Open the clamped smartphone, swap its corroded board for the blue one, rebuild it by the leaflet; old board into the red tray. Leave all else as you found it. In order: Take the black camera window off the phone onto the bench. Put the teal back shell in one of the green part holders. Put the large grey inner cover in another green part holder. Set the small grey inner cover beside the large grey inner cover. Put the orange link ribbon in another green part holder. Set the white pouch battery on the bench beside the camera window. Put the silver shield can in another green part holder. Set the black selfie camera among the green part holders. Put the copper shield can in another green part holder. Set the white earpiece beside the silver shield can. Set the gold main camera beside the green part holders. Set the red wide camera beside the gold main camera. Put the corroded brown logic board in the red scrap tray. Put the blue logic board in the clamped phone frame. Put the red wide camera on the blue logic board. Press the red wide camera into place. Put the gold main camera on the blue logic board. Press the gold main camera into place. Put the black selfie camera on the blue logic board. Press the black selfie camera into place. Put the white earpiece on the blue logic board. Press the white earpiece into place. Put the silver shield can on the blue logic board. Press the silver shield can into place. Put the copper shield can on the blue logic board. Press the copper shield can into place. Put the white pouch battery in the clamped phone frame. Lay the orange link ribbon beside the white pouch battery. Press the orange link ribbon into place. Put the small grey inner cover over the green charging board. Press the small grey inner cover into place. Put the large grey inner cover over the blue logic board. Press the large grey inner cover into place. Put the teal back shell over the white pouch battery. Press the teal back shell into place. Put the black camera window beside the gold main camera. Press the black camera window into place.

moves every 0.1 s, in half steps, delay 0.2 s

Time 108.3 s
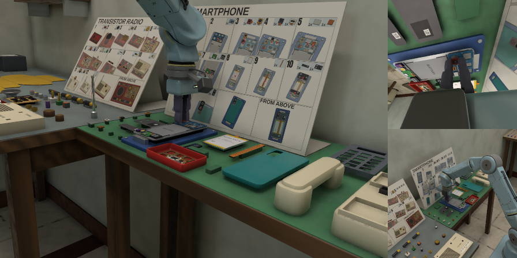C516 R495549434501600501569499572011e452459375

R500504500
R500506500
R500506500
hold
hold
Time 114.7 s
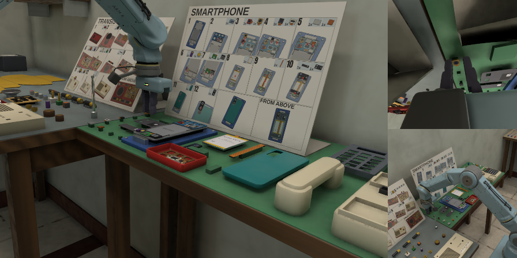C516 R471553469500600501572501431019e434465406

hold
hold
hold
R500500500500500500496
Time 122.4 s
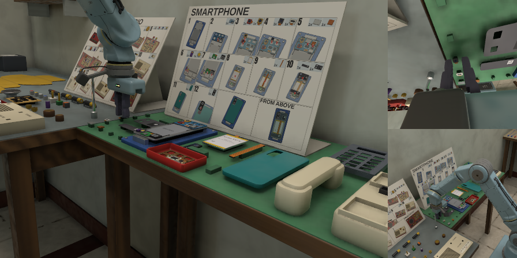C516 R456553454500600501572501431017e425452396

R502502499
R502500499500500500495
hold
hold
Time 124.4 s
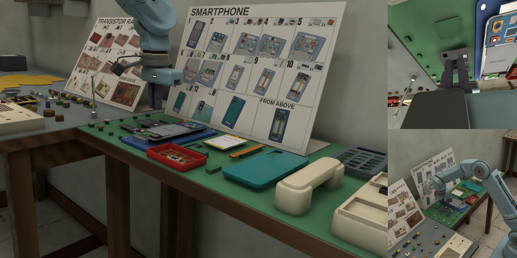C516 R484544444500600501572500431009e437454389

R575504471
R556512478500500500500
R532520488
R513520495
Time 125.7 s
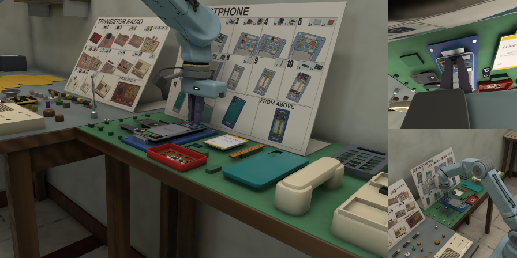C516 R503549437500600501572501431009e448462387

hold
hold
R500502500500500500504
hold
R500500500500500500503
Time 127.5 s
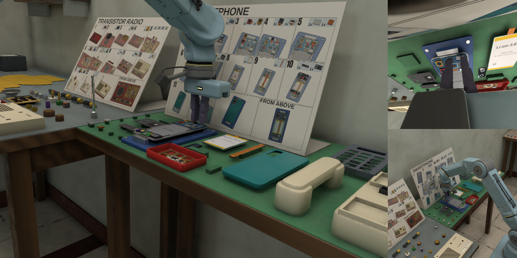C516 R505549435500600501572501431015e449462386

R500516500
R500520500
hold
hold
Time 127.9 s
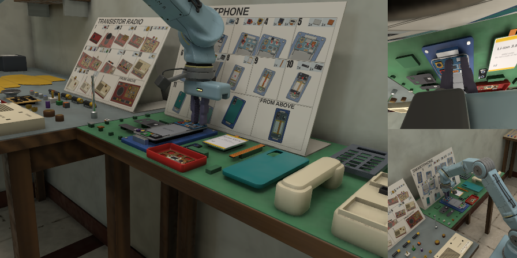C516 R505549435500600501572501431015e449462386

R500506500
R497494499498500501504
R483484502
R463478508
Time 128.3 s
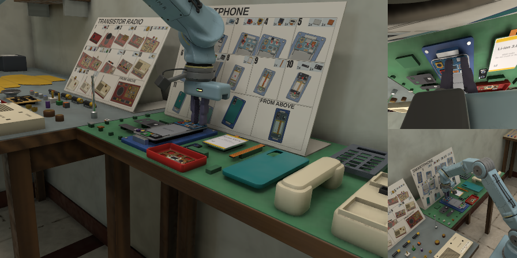C516 R504549435500600501572501431015e449462386

R436484515
R415492519
R404496523
R404498523
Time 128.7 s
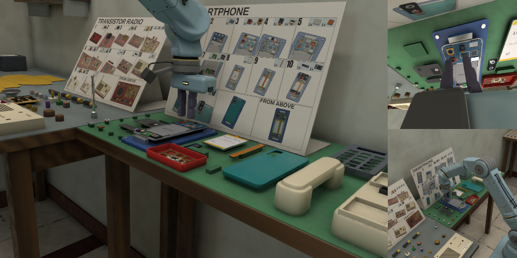C516 R491546438500600501572500431019e441455386

R401500522
R401500522
R403500521
R405502522
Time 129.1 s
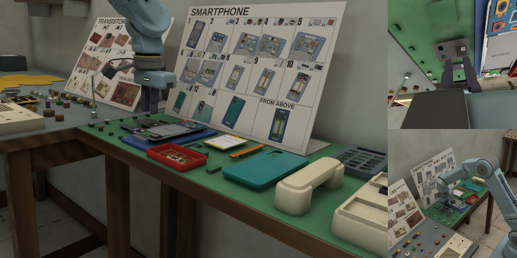C516 R470546442500600501572500431019e430449387

R415508519
R431518515500498500500
R455524509
R478526505
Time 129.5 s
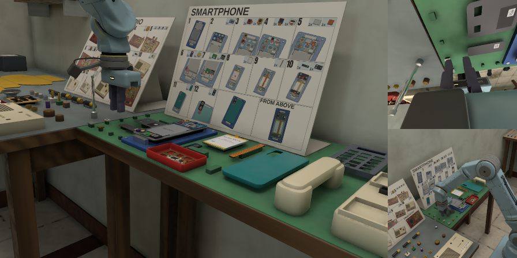C516 R452548446500600501572500431019e421446389

R492518502
hold
hold
hold
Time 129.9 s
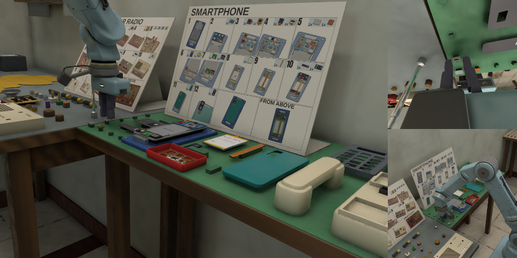C516 R449551447500600501573500431019e421447391

R501504502
R501510502500502500500
R501510502
R500508500
R502504499
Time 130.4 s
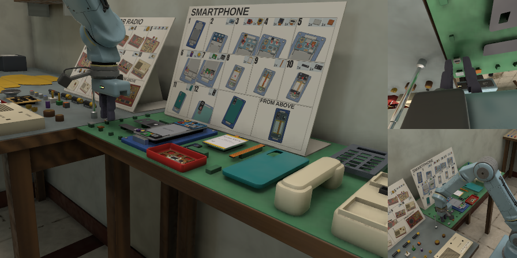C516 R449553447500600501572500431019e421447392

hold
R502500499500500500496
hold
R500500500500500500494
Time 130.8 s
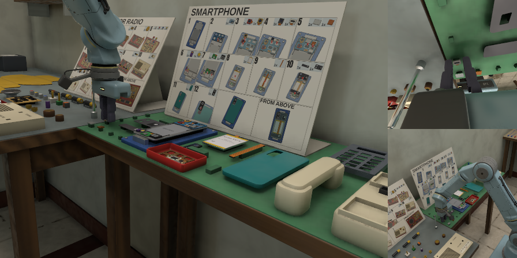C516 R449553447500600501572500431017e422448392

hold
R500500500500500500495
hold
R500500500500500500505
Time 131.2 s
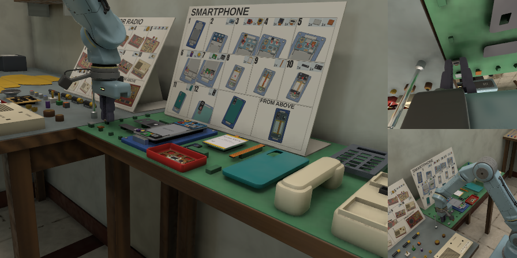C516 R449553447500600501572500431013e422448392

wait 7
R500494500
R502484499
R512472496
R528464493
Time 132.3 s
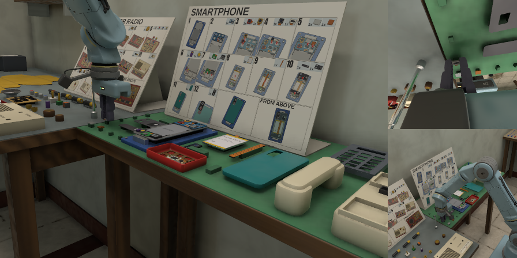C516 R449552447500600501572500431013e421447391

R556468487
R582480480
R596492477
R600494476
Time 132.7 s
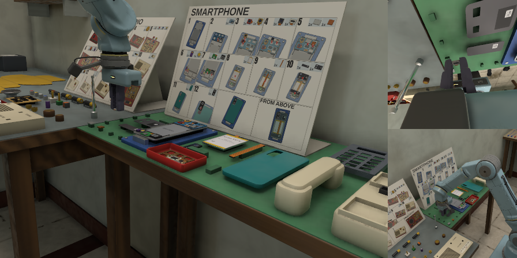C516 R461545444500600501572500431013e425447388

R603496477
R603494477
R601496477
R600496476
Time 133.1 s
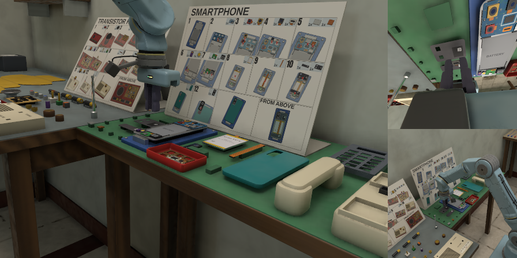C516 R483544439500600501572501431013e435452386

R592500478
R577504483
R553514489
R532520492
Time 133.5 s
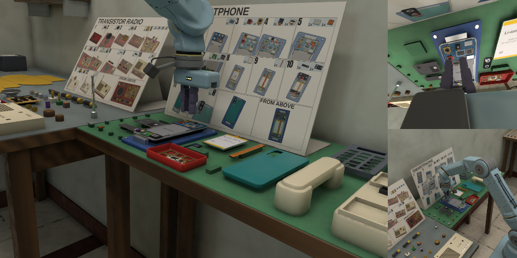C516 R502544435500600501572501431013e446459386

R514520497
R504516500
R500512500
hold
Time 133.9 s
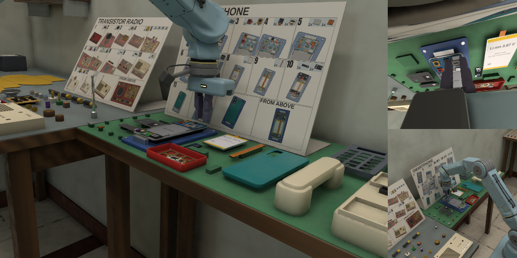C516 R507548434500600501572500431013e449462386

R497502499
hold
R500500500
hold
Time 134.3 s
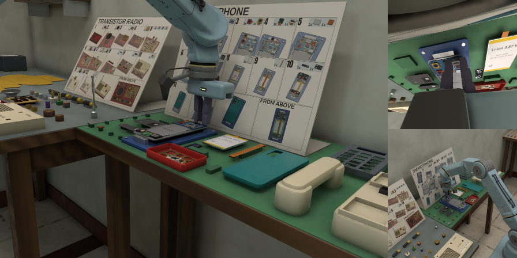C516 R506549434500600501572500431013e449462386

hold
R500504500
R500506500
R500506500
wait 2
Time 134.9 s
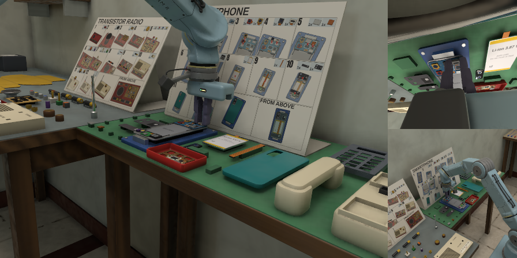C516 R507549434500600501572500431013e450463386

R500502500501500502510
hold
R500502500500500500504
hold
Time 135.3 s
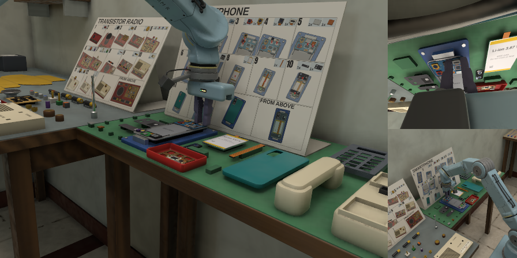C516 R507549434500600501572501431023e450463386

hold
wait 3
R498502501
R499500503
R499496503
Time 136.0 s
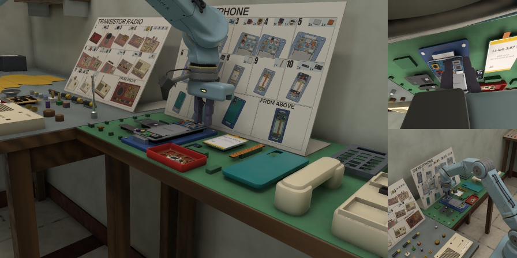C516 R507549434500600501572501431018e450463386

R500492500
R506492490
R513498482
R511504486
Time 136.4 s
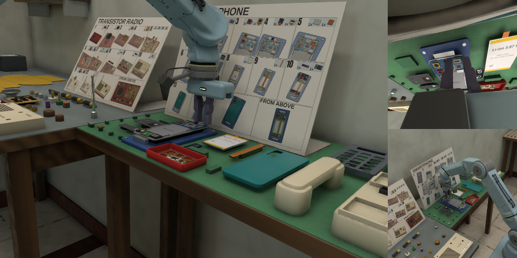C516 R507548433500600501572501431018e450462386

R504510495
R500512500
R500514500
R500516500
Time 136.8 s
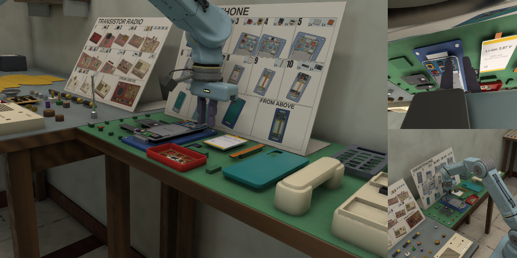C516 R508549432500600501572501431018e451463385

R500520500
hold
hold
hold
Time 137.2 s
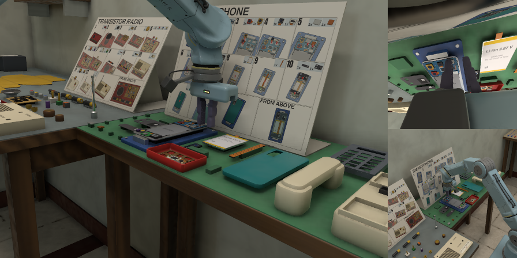C516 R508549432500600502572501431018e451463385

hold
R502516499
R502506499
R497494499498500501505
R483484502
R464478505e477472490
R437484510
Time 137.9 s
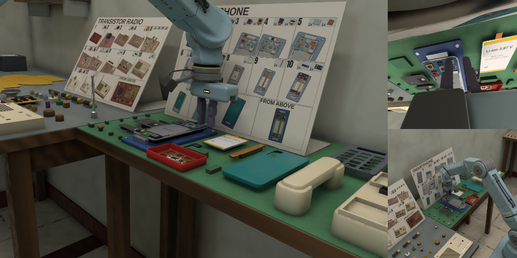C516 R508549432499600501572501431021e449462385

R416492512
R404496514
R401498513
R399500514
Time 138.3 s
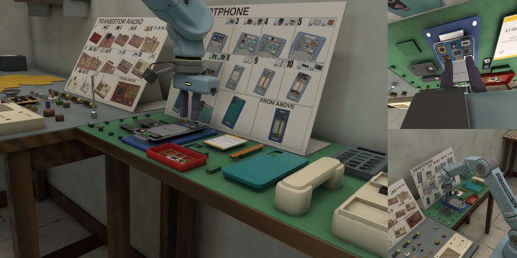C516 R493546434500600501572501431023e440453384

R399500514
R401500513
R401500513
R399500514
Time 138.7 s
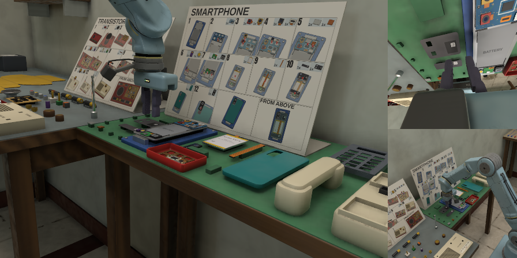C516 R471546436500600501572501431023e428446384

R402502514
R414510513500500500500
R430518509
R458526506
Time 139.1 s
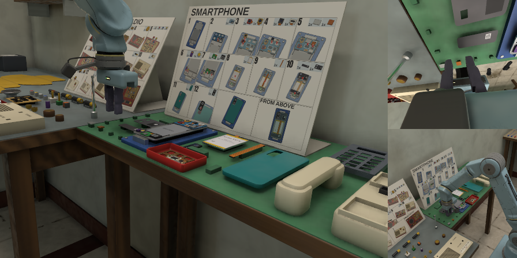C516 R450546439500600501572501431023e418442384

R479526504
R494518501
hold
hold
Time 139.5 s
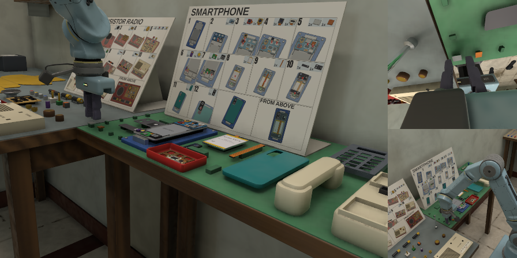C516 R441551440500600501572501431023e417443387

hold
R500504500
R500510500
R500510500
R500506500
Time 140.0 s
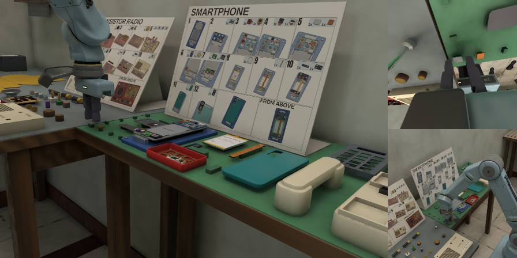C516 R441552440500600501572501431023e417443387

R500504500
hold
R501500497
R501500497500500500495
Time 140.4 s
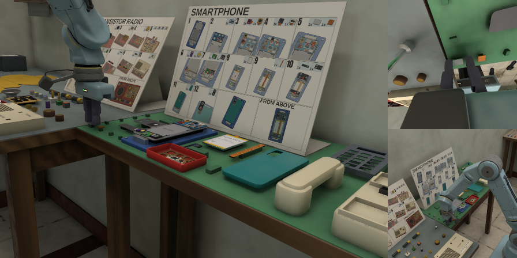C516 R441553440500600501572501431023e418444388

R500500500
hold
hold
R500500500500500500497
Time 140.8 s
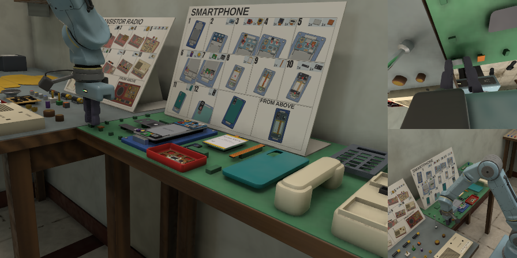C516 R441553440500600501572501431018e418443387

hold
R500500500500500500494
hold
hold
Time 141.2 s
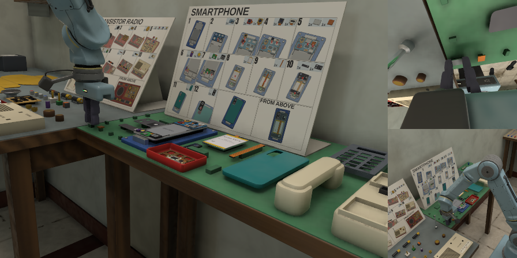C516 R441553440500600501572501431018e418443387

R500494500
R502484499
R513472498
R528464497
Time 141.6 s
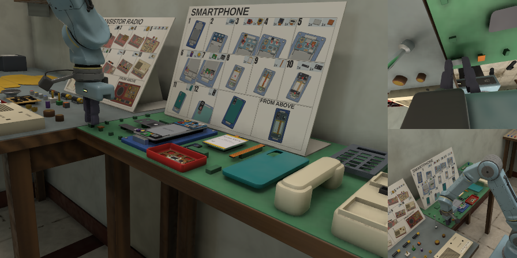C516 R441552440500600501572501431017e417443387

R555468494
R583478491
R600490489
R603494490
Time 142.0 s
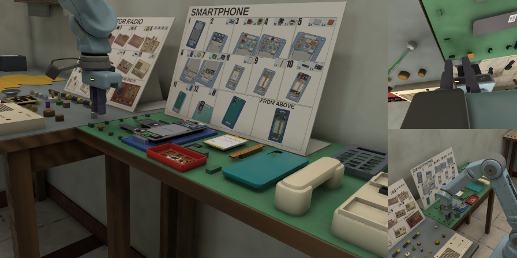C516 R450546439500600501572501431017e420443383

R603494490
R603494490
R604496487
R604498487
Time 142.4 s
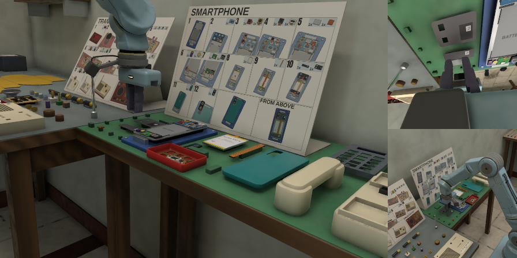C516 R473544437500600501572501431017e431448384

R594500490
R577504492
R554512495
R532518497
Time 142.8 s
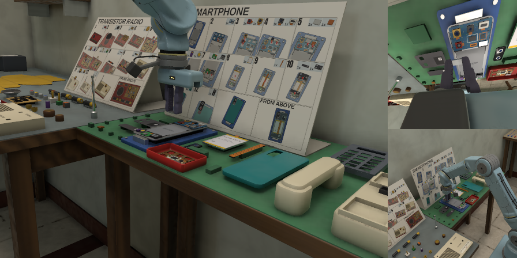C516 R494543435500600501572501431017e442455385

R513520500
R502516499
R500512500
R500506500
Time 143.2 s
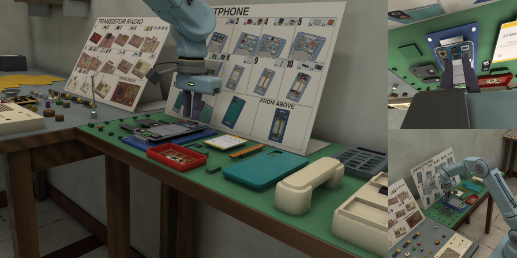C516 R500547434500600501572501431017e446458385

hold
hold
hold
R500504500
